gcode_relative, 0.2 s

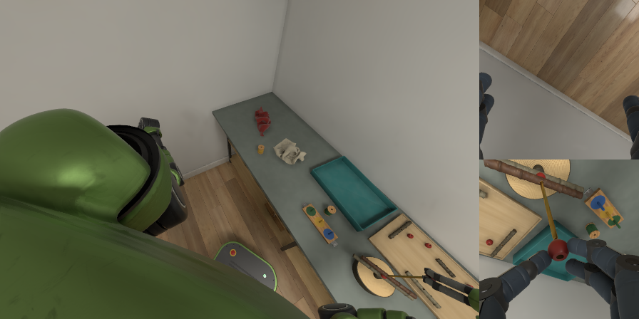R 378 -457 276, 36 28 -89, -33 93 16, 14, tips 0 -16 145, 12 16 146, -12 13 145. L 283 730 73, 0 0 -100, -100 0 0, 126, tips 0 75 145, 12 -74 147, -12 -74 147. Base. Camera 93 39 856, 48 30 -83, 53 -85 0

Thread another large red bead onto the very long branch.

T1 G91 G1 X-0.5 Y0.0 Z-7.3 A0.0 B0.0 C0.0 S0.0
